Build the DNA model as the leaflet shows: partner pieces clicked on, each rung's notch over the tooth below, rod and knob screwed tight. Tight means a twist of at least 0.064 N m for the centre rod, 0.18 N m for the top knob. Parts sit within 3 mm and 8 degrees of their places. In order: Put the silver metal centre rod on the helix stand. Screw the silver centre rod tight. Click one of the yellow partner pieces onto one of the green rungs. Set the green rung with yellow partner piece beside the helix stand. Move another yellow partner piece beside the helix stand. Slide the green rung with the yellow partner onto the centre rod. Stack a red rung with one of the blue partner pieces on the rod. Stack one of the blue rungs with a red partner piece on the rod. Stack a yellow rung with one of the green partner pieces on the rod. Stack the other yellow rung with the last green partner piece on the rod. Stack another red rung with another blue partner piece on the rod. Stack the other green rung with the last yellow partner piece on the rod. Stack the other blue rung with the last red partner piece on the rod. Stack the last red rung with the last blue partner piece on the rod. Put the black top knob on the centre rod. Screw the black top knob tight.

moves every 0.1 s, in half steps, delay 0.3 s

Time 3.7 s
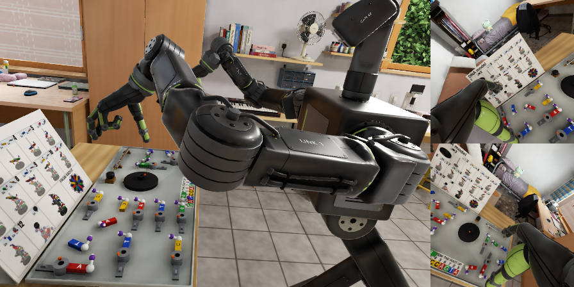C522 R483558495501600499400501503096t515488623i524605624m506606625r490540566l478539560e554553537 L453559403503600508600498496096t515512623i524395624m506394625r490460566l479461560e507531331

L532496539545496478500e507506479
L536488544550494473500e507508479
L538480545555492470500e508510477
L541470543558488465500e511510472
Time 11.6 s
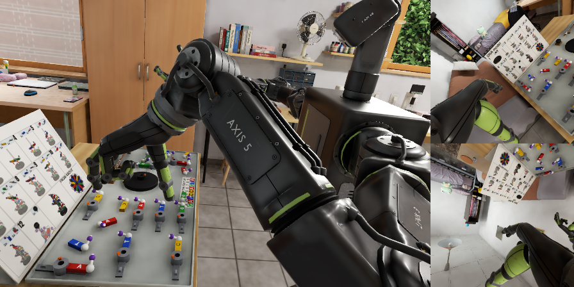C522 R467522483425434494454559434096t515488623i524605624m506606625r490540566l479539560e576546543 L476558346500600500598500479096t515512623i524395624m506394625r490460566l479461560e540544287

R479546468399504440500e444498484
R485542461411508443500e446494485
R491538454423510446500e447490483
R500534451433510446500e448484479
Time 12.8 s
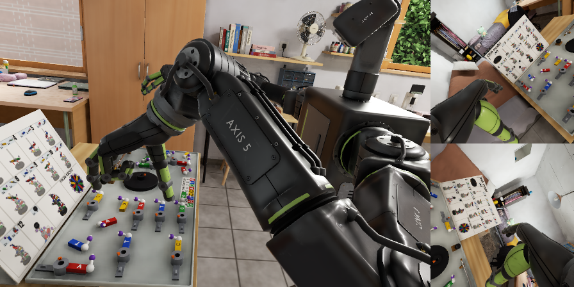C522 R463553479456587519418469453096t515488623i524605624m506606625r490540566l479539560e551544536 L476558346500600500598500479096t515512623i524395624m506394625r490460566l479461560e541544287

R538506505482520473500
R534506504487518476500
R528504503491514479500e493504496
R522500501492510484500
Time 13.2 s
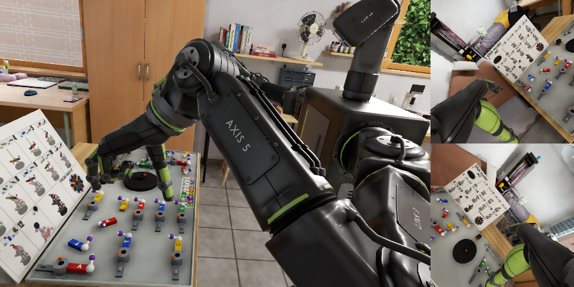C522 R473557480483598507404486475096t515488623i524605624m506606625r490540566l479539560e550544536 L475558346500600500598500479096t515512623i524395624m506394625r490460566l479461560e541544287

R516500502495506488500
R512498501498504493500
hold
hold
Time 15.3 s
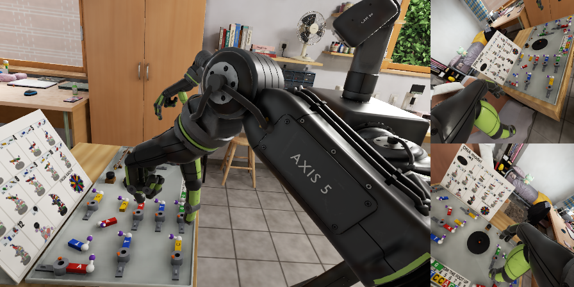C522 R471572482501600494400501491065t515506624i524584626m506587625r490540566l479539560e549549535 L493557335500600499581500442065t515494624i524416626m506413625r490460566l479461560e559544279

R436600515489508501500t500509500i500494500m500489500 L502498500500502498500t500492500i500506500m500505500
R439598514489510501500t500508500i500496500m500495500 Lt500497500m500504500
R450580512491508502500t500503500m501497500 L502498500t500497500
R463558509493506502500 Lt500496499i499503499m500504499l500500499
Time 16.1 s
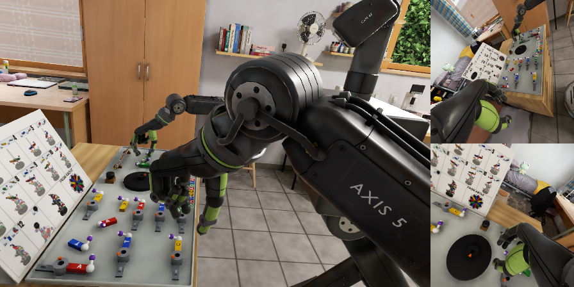C522 R446611487501598479400501503027t515525624i524567626m507567625r490540566l479539560e541565527 L500557330499600500568500427029t515476624i523431625m506431625r490460566l479461559e572541276

Rm500501500l500501500
B504495502
B511484506
R499500506 B520471510
B527461513
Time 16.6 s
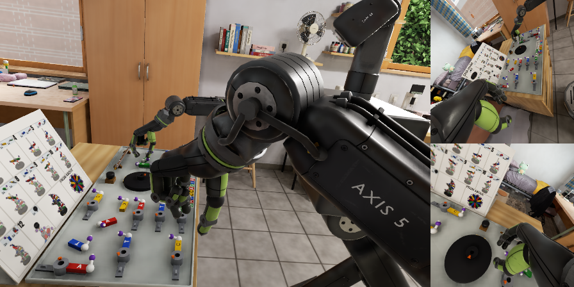C522 R446611487500598479400501504025t515526624i524566625m507566625r490540566l479539560e541565526 L500557330499600500568500427032t515477624i524430625m507430625r490460566l479461560e572541276

B531456514
B532456515
B528460514
R504492491500500500500 B522469511
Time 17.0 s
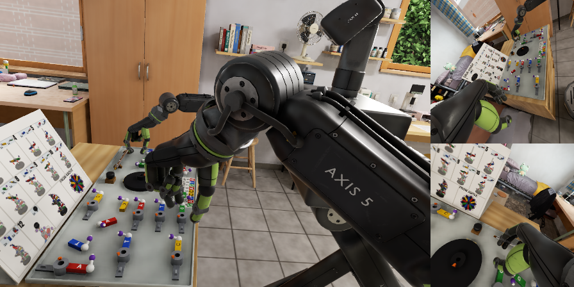C522 R437611494500598479400500501025t515526624i523567625m506567625r490540566l478539560e530565537 L496557338499600500570501429032t515477624i524430625m507430625r490460566l478461560e568541287

B513481506
hold
hold
hold
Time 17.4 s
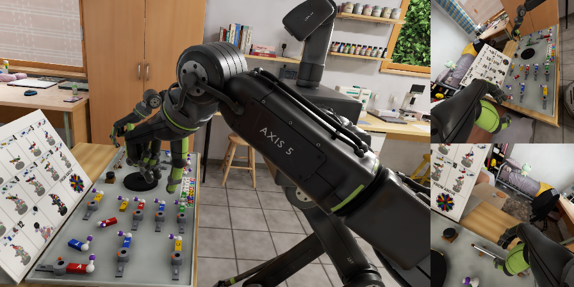C522 R420612507502598478400501497025t515527624i523567625m506567625r490540566l478539560e513565552 L485557354500600500573500432032t515477624i524430625m507430625r490460566l478461560e562541304

hold
hold
hold
hold
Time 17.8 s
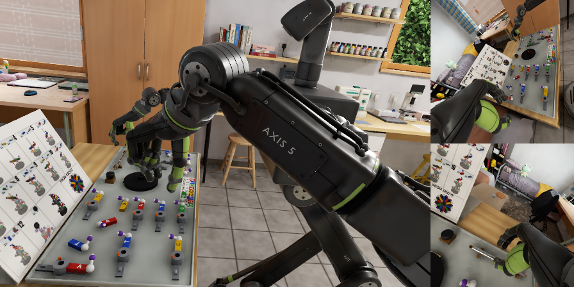C522 R420610506501598479400500497025t515527624i523567625m506567625r490540566l478539560e512565553 L486557353499600500574501432032t515477624i524430625m507430625r490460566l478461560e562541305

hold
hold
hold
R499514496
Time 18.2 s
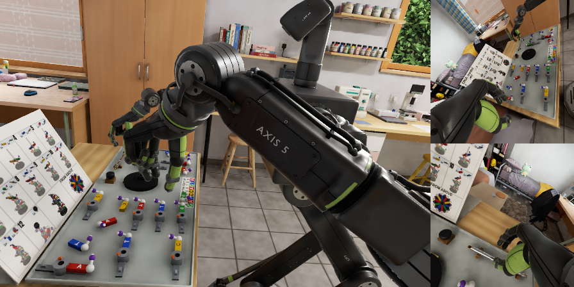C522 R419612507502598479400501497025t515527624i523567625m506567625r490540566l478539560e512565553 L485557354500600500573500432032t515477624i524430625m507430625r490460566l478461560e561541305

R498528493
R499530496
R500522498
R502516500
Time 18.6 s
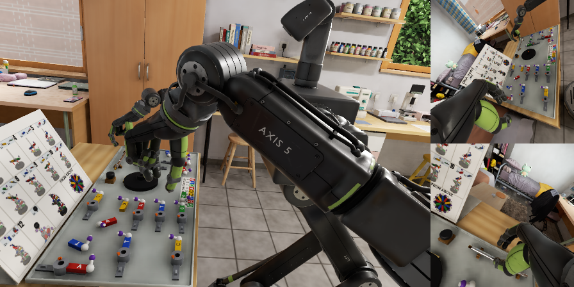C522 R419612506501598479400501497025t515527624i523567625m506567625r490540566l478539560e511566553 L485557354499600500573500432032t515477624i524430625m507430625r490460566l478461560e561541305

R502510500
R502504500
hold
hold
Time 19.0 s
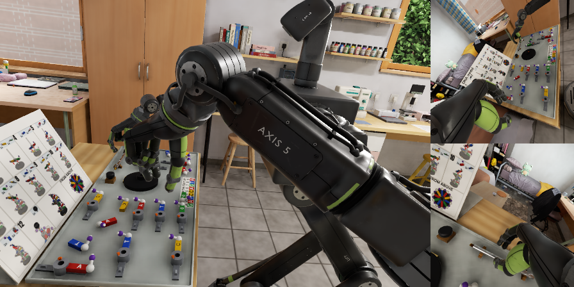C522 R419618506501598479400501497025t515527624i523567625m506567625r490540566l478539560e511568551 L485557354499600500573500432032t515477624i524430625m507430625r490460566l478461560e561541305

R502518500502496500500
R502540500502494499500
R502544500
R502536500
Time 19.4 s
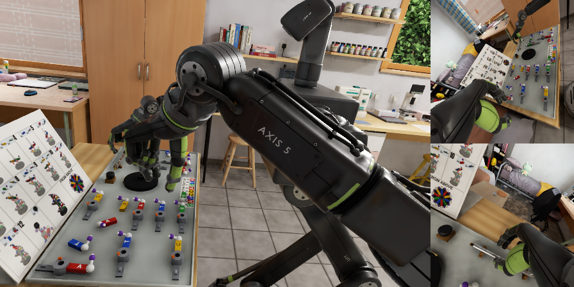C522 R419619506501598479400501497025t515527624i523567625m506567625r490540566l478539560e511568551 L485557354499600500573500432032t515477624i524430625m507430625r490460566l478461560e561541305

R501524502
R502514500
hold
hold
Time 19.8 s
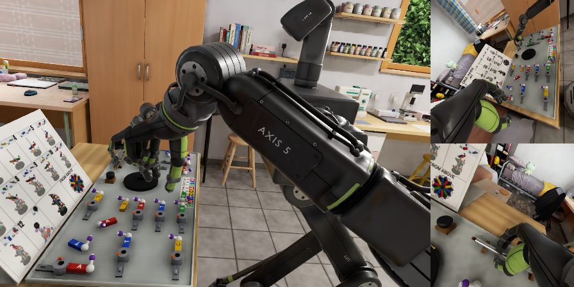C522 R419628506503598480400502494025t515527624i523567625m506567625r490540566l478539560e511572549 L485557354499600500573500432032t515477624i524430625m507430625r490460566l478461560e561541305

Rt500505500i500496500m500495500
hold
Rt500505500i500495500
Rt500505500i500495500m500495500
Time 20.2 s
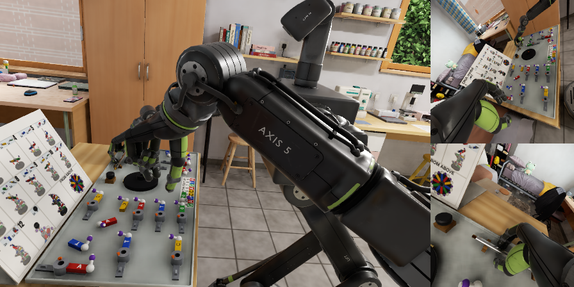C522 R419630506503598480400501494025t515527624i523567625m506567625r490540566l478539560e511572549 L485557354499600500573500432032t515477624i524430625m507430625r490460566l478461560e561541305

Rt500504500i500495500m500495500
Rt500505500i500495500m500495500
Rt500505500i500499500m500495500
Rt499500500m500495500
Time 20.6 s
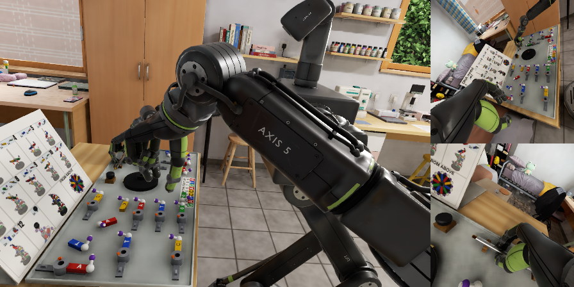C522 R419630505502598480400501494012t515533625i524560625m507561625r490540566l478539560e511572549 L485557354499600500573500432032t515477624i524430625m507430625r490460566l478461560e561541305

Rt500502499i500497499m500499499
Rt501510497i499494498m499496498r500500499l501500499
Rt502518494i498490497m499493496r500500497l501500497
Rt502521492i498489496m499491496
Rr500500497l501500497
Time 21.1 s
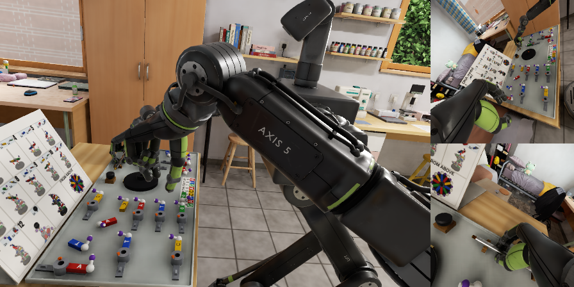C522 R419629506502598480400501494009t515534625i524559626m507558626r490540566l478539560e511572549 L485557354499600500573500432032t515477624i524430625m507430625r490460566l478461560e561541305

R501498502i498489496r500500497l501500498
Rl501500498
Rr500500497l500500498
hold
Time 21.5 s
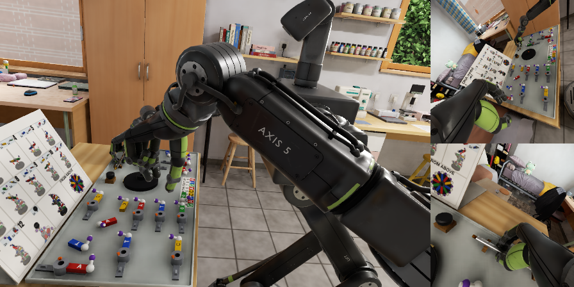C522 R419630505503598480400501494005t515537624i524558625m506557625r490540563l479539557e511572549 L485557354499600500573500432032t515477624i524430625m507430625r490460566l478461560e561541305

Rr500501497l500500498
hold
Rr500501498l500501498
hold
R501498502
Rr500501499l500501499
hold
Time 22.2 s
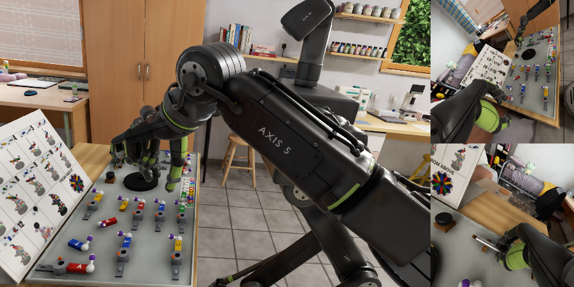C522 R419630506503598480400502494005t515537624i524558625m506557625r490541557l478540552e511572549 L485557354499600500573500432032t515477624i524430625m507430625r490460566l478461560e561541305

hold
R502476500502498500500r499502499 L491510520500506500500
R502452499508496502500 L475524543500514500500
R512436484522486503500 L458538568500518500500
R525434467538474505500 L447550588500520500500
R536436453551464509500e480464497 L443556599500522500500
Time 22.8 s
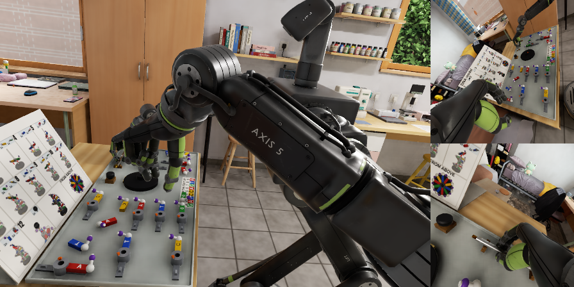C522 R419626506502598481400501493005t515538624i524558625m506557625r490543556l478541551e511572549 L483559357500600500571500430032t515477624i524430625m507430625r490460566l478461560e559542305

R544442445558460514500 L440556601500524502500
R550452440563456522500 L441556599500526502500
R556460440566454527500 L440558601500526502500
R558466440564454534500 L440558601500526502500e407532568
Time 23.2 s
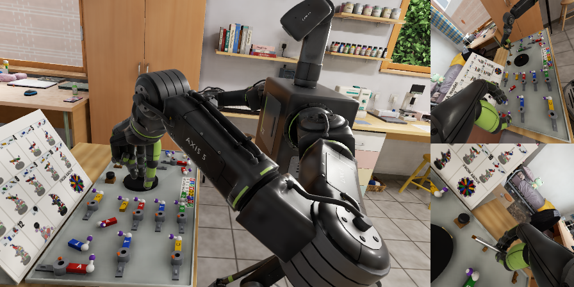C522 R425613499497599513404501472005t515538624i524558625m506557625r490543556l478541551e508565550 L471570376500600500559500419032t515477624i524430625m507430625r490460566l478461560e539549310

R560472439560452540500 L440558601501526502500
R560476439555454543500 L440556601501526502500
R560480443549456545500 L440558601500528502500
R556488448542458545500e497518489 L438558600500526502500
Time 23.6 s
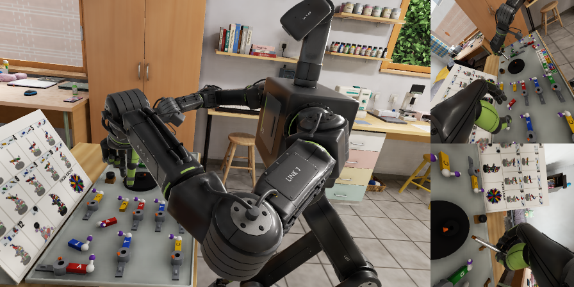C522 R435604487463578550419500441005t515538624i524558625m506557625r490543556l478541551e505563548 L457583398500600500541500409032t515477624i524430625m507430625r490460566l478461560e517557323

R548496456535462544500e502520492 L438558600500524502500
R531506473524472537500e509522498 L439556598500522502500
R517518488516480527500 L442554595501520502500
R507518496509490515500 L450546578501518502500
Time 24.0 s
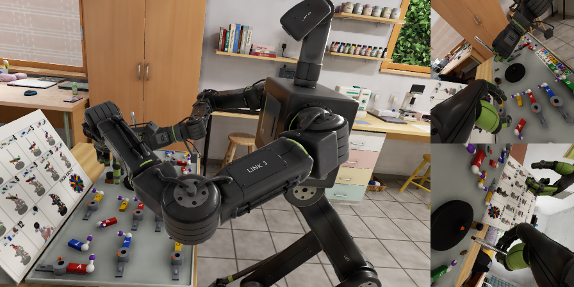C522 R446600476425540553443502418005t515538624i524558625m506557625r490543556l478541551e504566545 L443596420501600500522500402032t515477624i524430625m507430625r490460566l478461560e500564343

R502512499 L463532557501516504500
L481514526
L495502503500502502500
Rt502518493m499491495
